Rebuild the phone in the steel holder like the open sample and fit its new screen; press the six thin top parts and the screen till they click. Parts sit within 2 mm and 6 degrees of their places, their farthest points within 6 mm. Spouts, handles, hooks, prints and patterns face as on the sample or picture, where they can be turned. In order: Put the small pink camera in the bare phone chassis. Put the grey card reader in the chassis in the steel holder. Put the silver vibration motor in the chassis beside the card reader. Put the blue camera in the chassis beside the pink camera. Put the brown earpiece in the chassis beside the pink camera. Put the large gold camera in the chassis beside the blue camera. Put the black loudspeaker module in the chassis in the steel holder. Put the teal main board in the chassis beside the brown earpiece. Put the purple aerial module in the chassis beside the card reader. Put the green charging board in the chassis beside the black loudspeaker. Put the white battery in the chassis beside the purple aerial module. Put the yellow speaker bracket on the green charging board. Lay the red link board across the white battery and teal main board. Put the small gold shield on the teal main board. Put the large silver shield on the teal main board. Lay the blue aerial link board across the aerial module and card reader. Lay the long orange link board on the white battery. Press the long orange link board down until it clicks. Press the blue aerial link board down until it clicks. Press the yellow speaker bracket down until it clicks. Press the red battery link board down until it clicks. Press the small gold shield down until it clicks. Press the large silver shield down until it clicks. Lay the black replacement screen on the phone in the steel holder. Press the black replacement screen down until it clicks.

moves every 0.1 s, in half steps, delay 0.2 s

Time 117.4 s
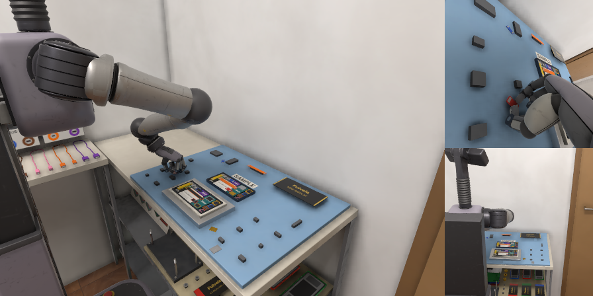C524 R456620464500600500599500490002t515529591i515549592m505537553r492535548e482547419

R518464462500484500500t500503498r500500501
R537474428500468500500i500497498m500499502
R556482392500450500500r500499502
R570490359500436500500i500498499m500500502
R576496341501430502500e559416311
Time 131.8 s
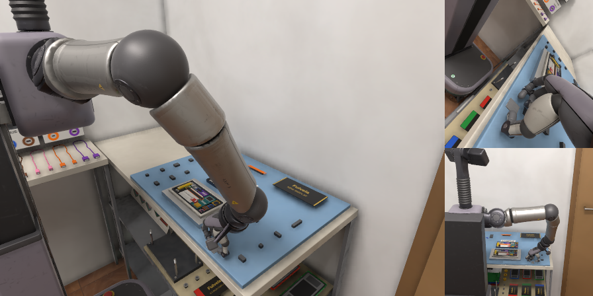C524 R495621373500600500441500581014t514521591i515558592m505536562r492533555e479514337

R498502501t500502500i501495500
Rt500503500i501495500
Rt500503500i501495500
R500500500t500504500i500495500
R500498500i500495500
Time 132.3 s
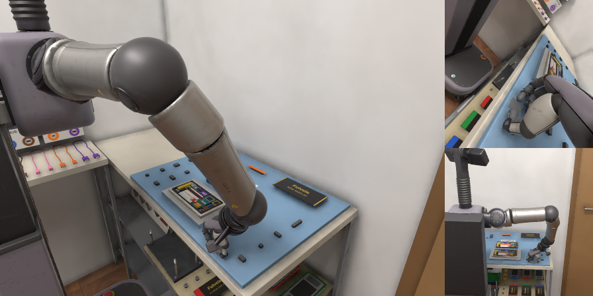C524 R495622374500600500441500581008t515524591i515552592m506536562r492533555e479516336

R498480501t500501499i500498499
R500462503t500503497i501496497m500500498r500501499
R499452511502500499500t501506496i502494496m500500497r500500497
R495452525503500497500i501494497e508448522
R490462560506500495500t501507497i501492497m500500497r500500498e512460527
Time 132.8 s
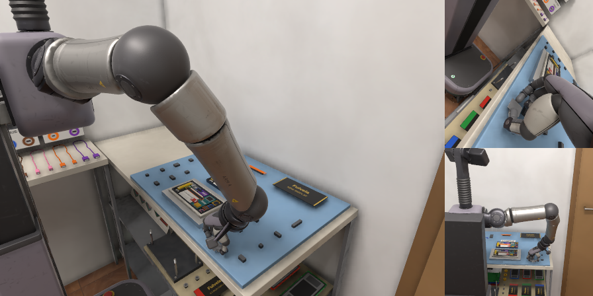C524 R495619374500600500441500581006t514524591i515550592m506536562r492534554e480513337

R487472597508504494500m500500497r500500498e512482521
R482484637511520491500t500507497i501492496r500500498e511502514
R478492661515540490500m500500497r500500498e512524508
R476496665519572492500e502544490
R477498654520598496500m500500497r500501498
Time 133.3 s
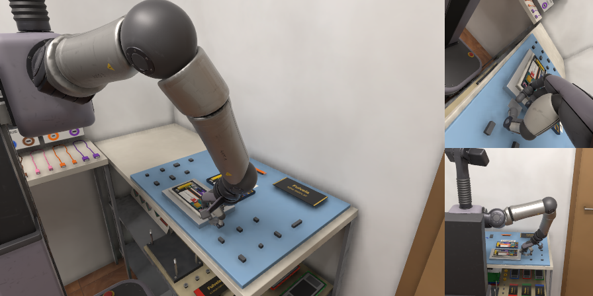C524 R493613391504600505445499584006t515525591i515550592m506536557r492534551e482506341

R484496615520618502500
R490496576519626507500
R495498538519630510500m500501499r500501498e424624428
R497500518517628514500
R498502507514612514500
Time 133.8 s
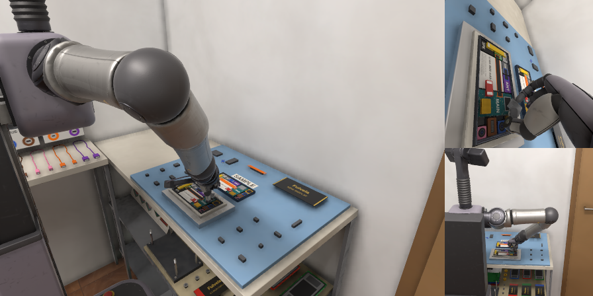C524 R490612416512599512514487598006t515524591i515550592m506537554r492535549e479519336

R498506501512592511500
R498510501506562508500
R498510501504534505500
R498508501501516502500
hold
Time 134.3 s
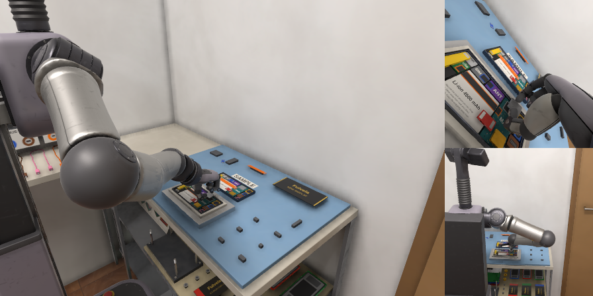C524 R490613418512598513574483565007t515524591i515550592m506537553r492535547e462544327

hold
hold
hold
R503502503502496506500
R504504502506496511500
R504504502506496511500
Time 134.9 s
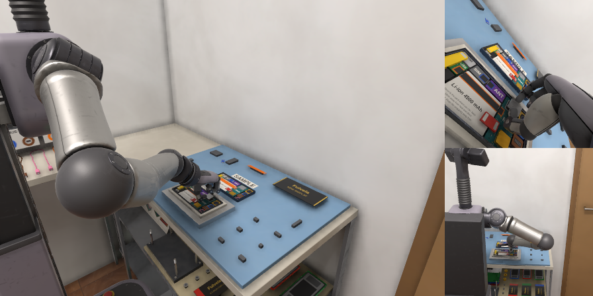C524 R490614418512598513577483562007t515524591i515550592m506537553r492535547e460548327

R501504502
hold
R498502501
hold
hold
R500502503t500503499i501496498
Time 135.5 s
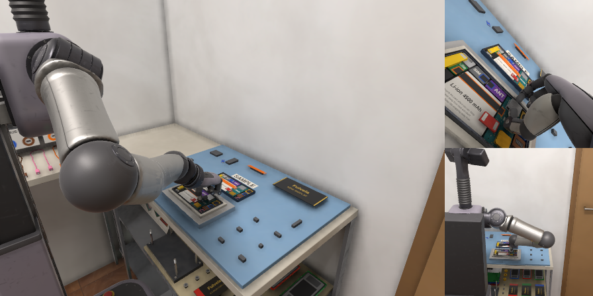C524 R490615418506598516576485563007t515524591i515550592m506537553r492535547e462545327

R500504503t501500500i500499500
Rt500498500i500502500
Rt500497500i500503500
Rt499497500i499504500
hold
R498496501
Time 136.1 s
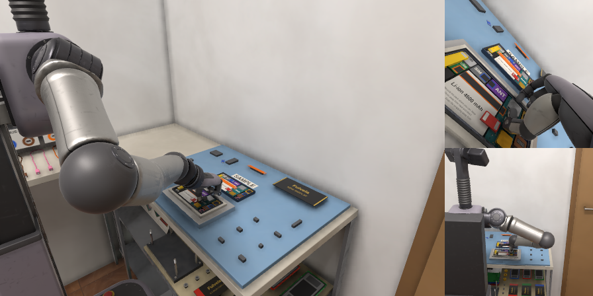C524 R490616418506598516576485563008t515523591i515551592m506537553r492535547e461546327

R498492501i500502500
R498488501
R500484503t500502500i500502500m500499504r500499504
R500486503i500501500m500499506
R501488502m500499506r500500506
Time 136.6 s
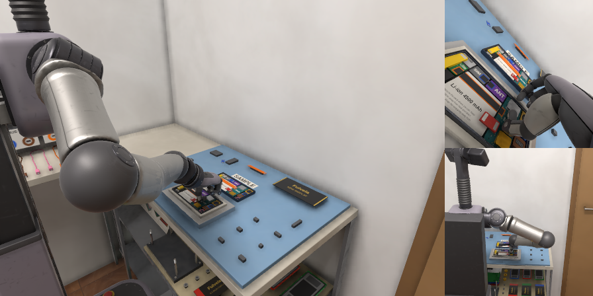C524 R490615418506598516576485563012t514521591i515555592m506537553r492535547e462545327

Rm500500505r500499505
Ri500499499
R498498501m500500502r500499502
Rr500500501
Rm500500501
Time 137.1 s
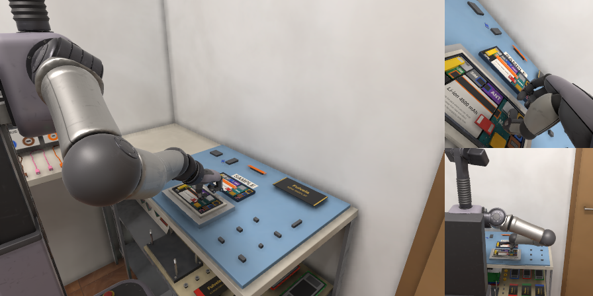C524 R490613418506598516576485563010t515523591i515555591m506536561r492534555e463543327

hold
R498498501499496498500t499492500i499509500
R498496501499490498500t499489501i499511500
R500496503498472494500t499490501i499510500e523464502
R501496502497446490500t499495499
R503496503496420485500
R500498503494402484500e582388549
